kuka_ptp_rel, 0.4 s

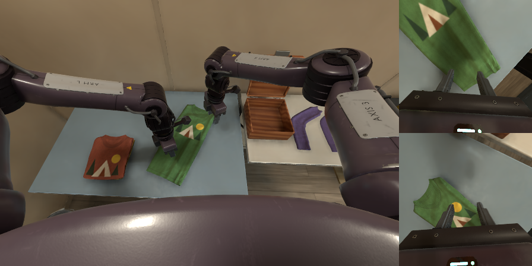R joints 86 15 -107 67 -72 3 32, 554 -86 922, 0 0 -100, -93 -36 0, 50. L joints 94 29 -118 109 -64 -5 98, 403 105 922, 0 0 -100, -94 -35 0, 50. Torso joints 823. Base. Camera 124 -2 1518, 50 -2 -86, -5 -100 0

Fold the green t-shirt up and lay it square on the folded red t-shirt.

R: PTP_REL {A1 -3.12, A2 -0.07, A3 2.85, A4 3.15, A5 -0.87, A6 -4.62, A7 15.30}
L: PTP_REL {A1 -0.04, A2 -1.29, A3 -2.26, A4 -7.23, A5 2.83, A6 2.48, A7 -17.37}
